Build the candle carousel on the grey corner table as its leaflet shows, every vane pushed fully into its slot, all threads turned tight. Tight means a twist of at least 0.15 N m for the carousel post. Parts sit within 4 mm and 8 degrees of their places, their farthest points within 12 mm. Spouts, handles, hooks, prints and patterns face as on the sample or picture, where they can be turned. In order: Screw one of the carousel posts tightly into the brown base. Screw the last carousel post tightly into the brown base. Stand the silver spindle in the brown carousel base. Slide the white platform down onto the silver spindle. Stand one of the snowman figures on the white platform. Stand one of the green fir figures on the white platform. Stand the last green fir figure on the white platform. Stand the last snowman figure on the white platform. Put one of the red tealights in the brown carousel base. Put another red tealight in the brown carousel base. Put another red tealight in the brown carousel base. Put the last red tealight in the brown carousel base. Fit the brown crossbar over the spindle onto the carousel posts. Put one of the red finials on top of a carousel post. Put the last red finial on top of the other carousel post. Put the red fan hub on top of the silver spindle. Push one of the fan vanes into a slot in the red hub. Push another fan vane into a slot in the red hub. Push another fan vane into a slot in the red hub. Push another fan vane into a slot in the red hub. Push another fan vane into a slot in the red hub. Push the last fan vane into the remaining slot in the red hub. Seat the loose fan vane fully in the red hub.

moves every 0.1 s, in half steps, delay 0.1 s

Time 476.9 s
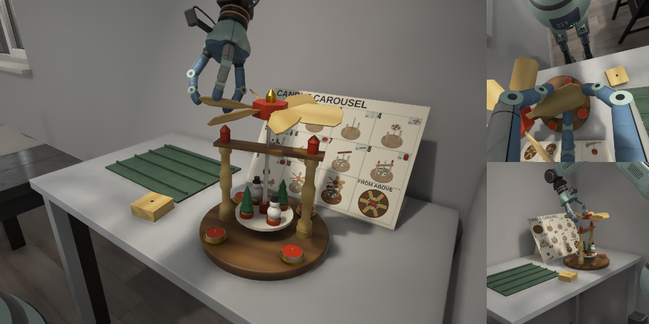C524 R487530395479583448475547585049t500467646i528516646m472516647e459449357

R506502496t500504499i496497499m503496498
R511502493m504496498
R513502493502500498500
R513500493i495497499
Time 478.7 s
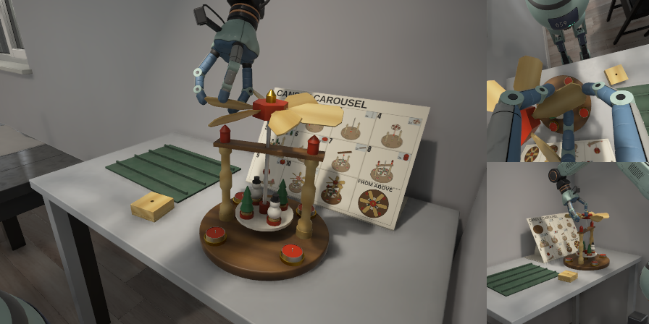C524 R490530393475584451476544587049t500469646i529517647m473517646e462448355

hold
R500504500500500498500
R494506500498502496500
R490506501498502494500i493497498m502494499
R490506501498502494500
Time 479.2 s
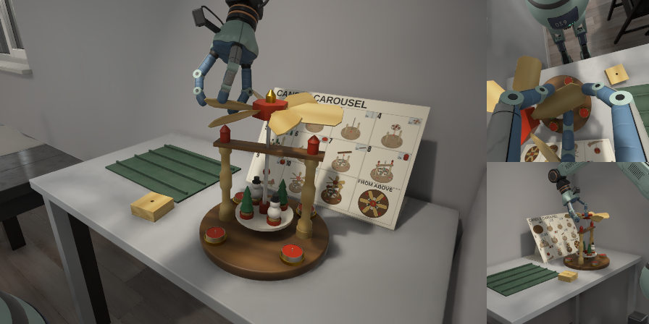C524 R489530393476584451478545587048t500468646i527516647m472516646e461448355

R494504502
Ri497498499
hold
hold
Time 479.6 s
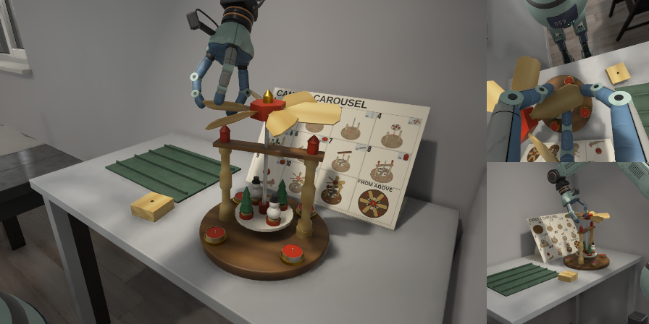C524 R488531393478584450479545587048t500467646i526515646m471515646e460447356

Rt500502499i499499499m502498499
R498500500t500501500i500501500m501500500
Rt500498500i502501500m498501500
Rt500496500i503502500m497502500
Rt500497500
Rt500499500i503502500
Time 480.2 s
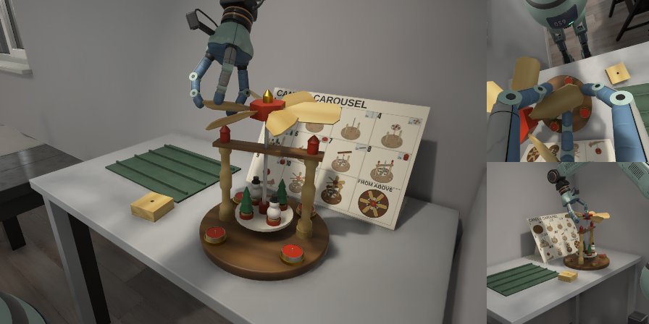C524 R488531393477584450479545587054t500464646i528517646m468517646e460447356

R498498502i503501500m500501500
R491496507t500499500
R491484513504500498500t500499500
R499466518510500495500
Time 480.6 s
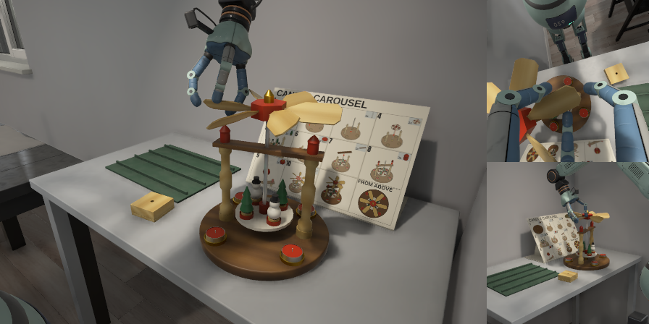C524 R487529395478585451479545587057t500464646i531518646m468518646e459447356

R503452514523500490500
R500442502541500483500
R497444492548500480500
R497456492537500483500
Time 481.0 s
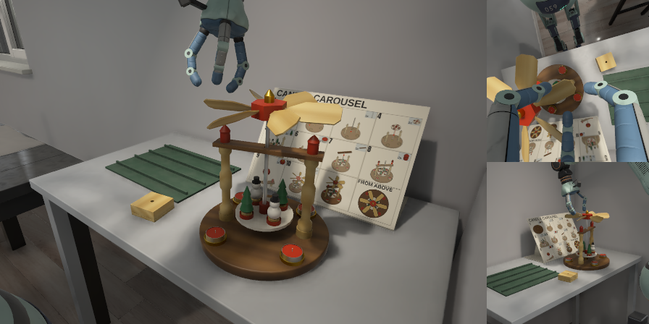C524 R487519396488596475483523596057t500463646i531518646m468518646e451434342

R500474498523500490500
hold
hold
R500500500500500500500
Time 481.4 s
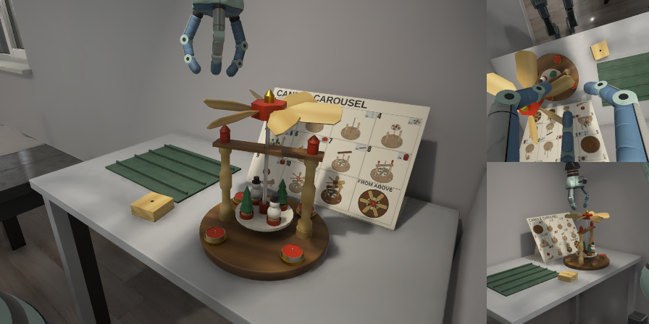C524 R487516396493599485484514598057t500463646i531518646m468518646e448430336

hold
R500494498498494498500i501500500m500501500
R504486494496482496500
R509490483493466491500
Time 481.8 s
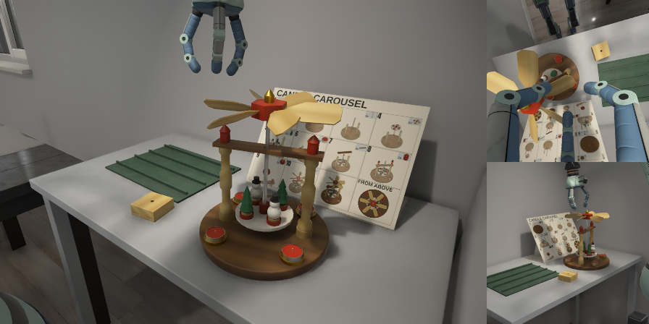C524 R488514396495598483478515596057t500463646i532518646m468518646e447430335

R513508465487452489500
R512520451481442486500
R506518442477436488500
R495516439473436490500
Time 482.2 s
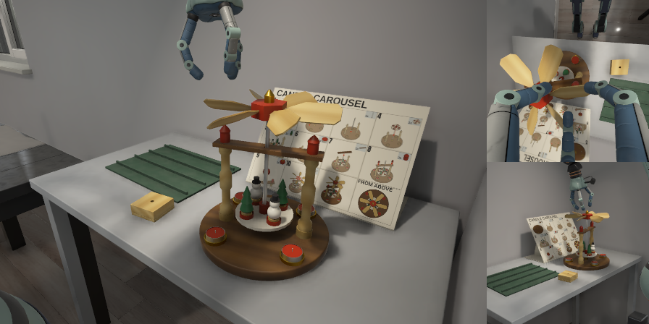C524 R490517386513595472444530577058t500463646i532518646m468519646e444428332

R480514442469438492500
R476520450466440493500
R479532458464444495500
R490536469470456498500
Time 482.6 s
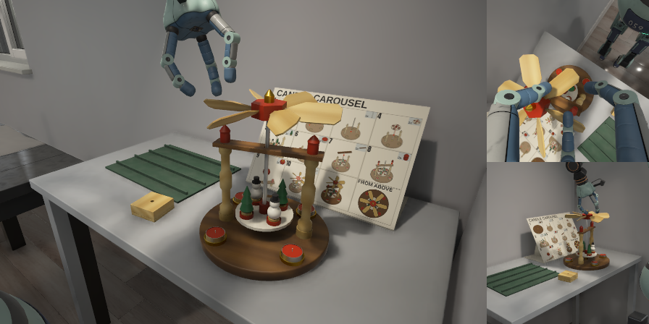C524 R487522374533586461419548535058t500463646i532518646m468519646e439426329

R501532482482474499500
R505522488492488499500
hold
hold
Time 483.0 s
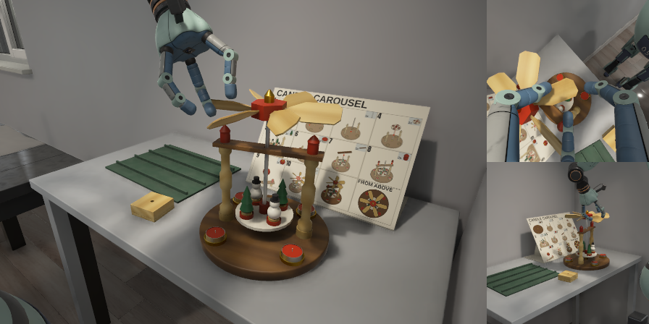C524 R487526371539582458416551520058t500463646i532518646m468519646e439426330

hold
R504508496498500500500
R509516493
R509520491
